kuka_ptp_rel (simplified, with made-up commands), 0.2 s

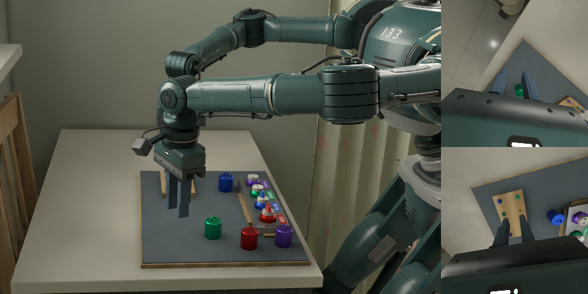R joints 86 32 -97 85 -93 81 -36, 511 -148 87, -1 0 -100, -100 0 1, 22. L joints 94 36 -105 80 -84 79 -113, 541 210 116, 0 0 -100, 41 -91 0, 31. Torso joints 352. Base. Camera 625 1305 622, -13 -93 -33, -99 12 5

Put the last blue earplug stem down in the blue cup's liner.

R: PTP_REL {A1 -1.59, A2 -0.10, A3 -0.21, A4 -5.62, A5 -0.22, A6 -1.53, A7 -5.37}
L: PTP_REL {A1 0.01, A2 0.06, A3 0.00, A4 0.08, A5 -0.01, A6 -0.02, A7 0.03}
